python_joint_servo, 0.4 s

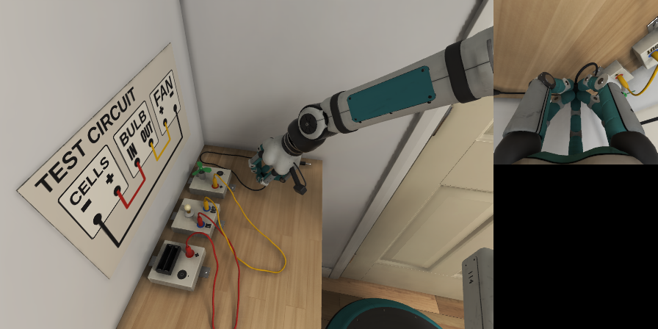R joints 14 21 112 19 18 -29, 659 -118 921, 50 -2 -86, 86 -1 50, 13, tips 0 -17 144, 16 -4 144, 6 7 140, -10 13 144, -8 -3 140. Torso joints 602. Camera 464 326 1452, 33 -61 -72, -88 -47 -1
arm.servo_j([0.238, 0.364, 1.952, 0.330, 0.323, -0.512])
arm.gripper.move(0.013)
arm.move_thumb(0.000, -0.017, 0.144)
arm.move_index(0.016, -0.004, 0.144)
arm.move_middle(0.006, 0.007, 0.140)
arm.move_ring(-0.010, 0.013, 0.144)
arm.move_little(-0.008, -0.003, 0.140)
torso.move(0.602)

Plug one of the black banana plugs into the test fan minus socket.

arm.servo_j([0.245, 0.424, 1.841, 0.446, 0.427, -1.055])
arm.gripper.move(0.000)
arm.move_thumb(0.001, -0.007, 0.138)
arm.move_index(0.000, -0.009, 0.136)
arm.move_middle(0.002, 0.003, 0.136)
arm.move_ring(-0.004, 0.006, 0.139)
arm.move_little(-0.001, -0.002, 0.135)
